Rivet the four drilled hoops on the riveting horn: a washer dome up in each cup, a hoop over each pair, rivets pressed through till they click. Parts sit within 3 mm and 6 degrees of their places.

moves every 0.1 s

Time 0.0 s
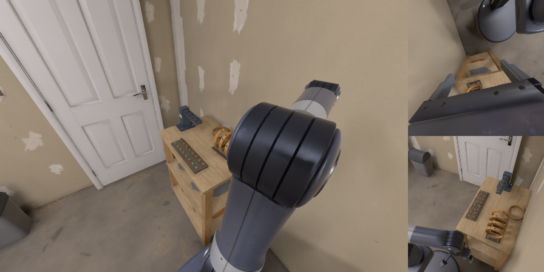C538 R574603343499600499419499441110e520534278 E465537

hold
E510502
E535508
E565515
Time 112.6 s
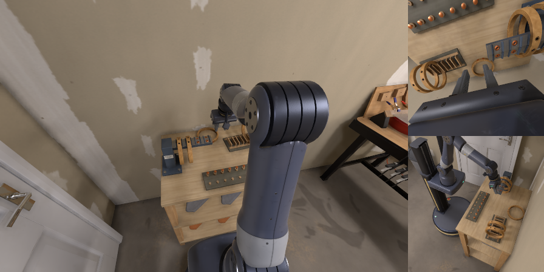C543 R519627390491595528403499474034e529538295 E490543

R554503511512499502500
R553505511512499502500
R552506512512499502500
R552508513512499503500
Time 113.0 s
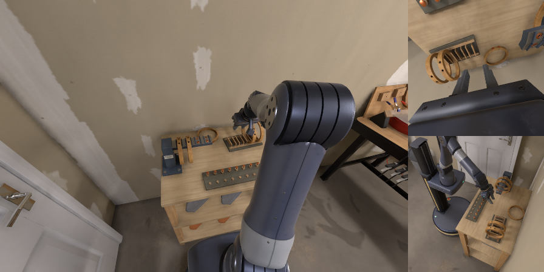C543 R542630396486588545404499472034e537538295 E490543

R551510513512499503500
R550512515512499502500
R549514517511499502500
R541518519507499501500
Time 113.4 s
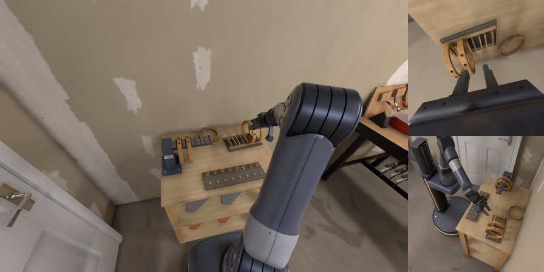C543 R564636403482579558404499471034e547542301 E490543

R529521520504499500500
R515519517
R504513511
R499506505
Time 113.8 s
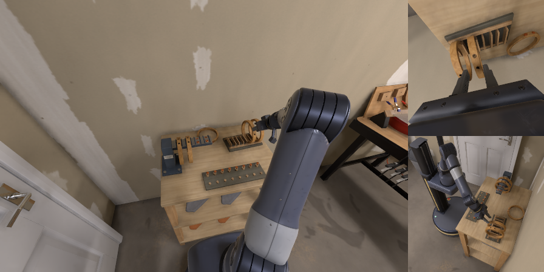C543 R569643410481578560405500470034e553548310 E490543

hold
R499499499
hold
hold
hold
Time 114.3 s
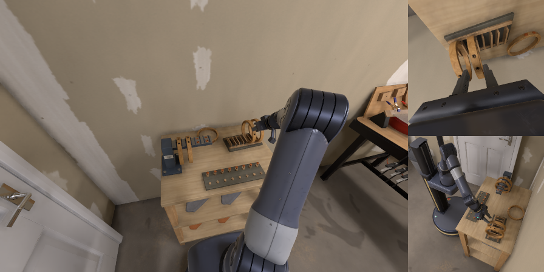C543 R569643410481578560405500470034e553549310 E490543

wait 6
R498502501
R497505504499501500500
R496507506498501500500
R496508506
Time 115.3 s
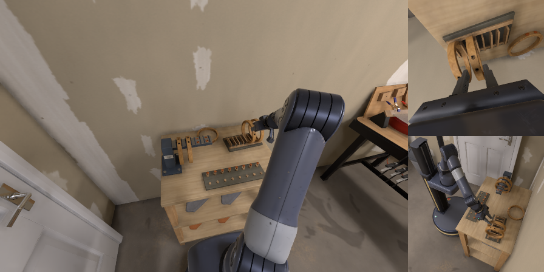C543 R568645412482578559404500471034e553550312 E490543

R497507505
R499504503
R500502501
hold
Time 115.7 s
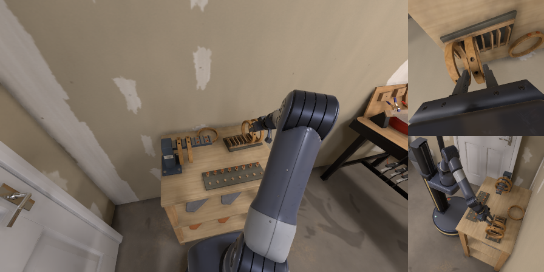C543 R567648414482579559404500471034e553552314 E490543

hold
hold
R500499499500500500466
hold
hold
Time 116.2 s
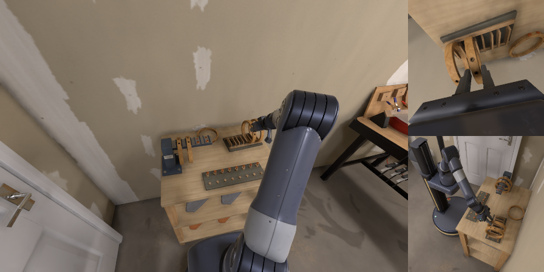C543 R567648414482579559404500471021e553552314 E490543

hold
hold
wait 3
R500493499
R499485499
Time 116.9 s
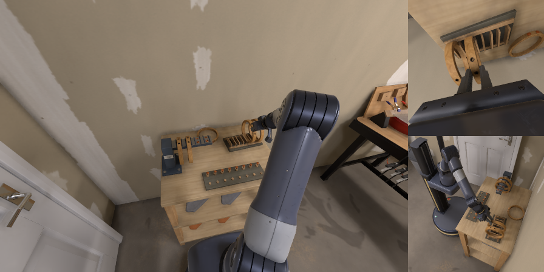C543 R567646414482579559404500471019e553551314 E490543

R499478499
R498472498499500500500
R491468494495501499500
R481466491490501497500
